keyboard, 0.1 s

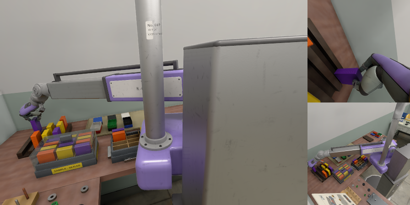R -703 331 752, -19 86 47, -93 0 -37, 2, tips 15 32 121, 15 64 123, 7 33 79, -8 30 71, -17 30 63. Base. Camera 441, -2 33 95, 100 5 0

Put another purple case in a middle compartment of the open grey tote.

> d4 r19 s1 e2 x2 middle 0 0 -1 ring 0 0 -1 little 0 0 -1
